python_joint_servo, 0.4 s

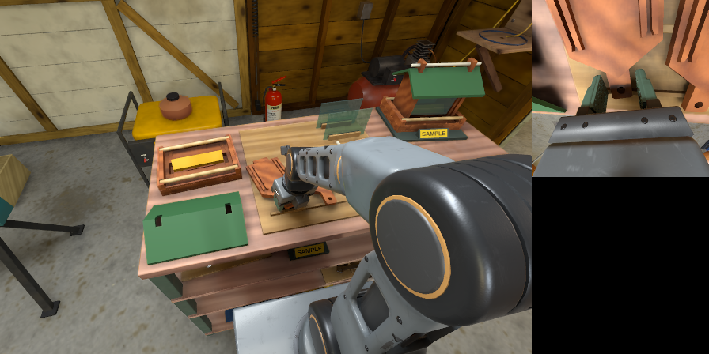R joints 1 -5 138 7 33 -18, 388 10 897, 25 7 -97, 20 -98 -2, 46. Torso joints 401. Base. Head -12 48. Camera 17 150 1427, 65 -14 -74, -21 -98 0
arm.servo_j([0.010, -0.087, 2.401, 0.129, 0.579, -0.308])
arm.gripper.move(0.046)
torso.move(0.401)
base.move(0.000, 0.000, 0.000)
head.move(-0.210, 0.838)

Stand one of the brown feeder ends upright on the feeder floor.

arm.servo_j([0.010, -0.086, 2.398, 0.130, 0.582, -0.311])
arm.gripper.move(0.006)
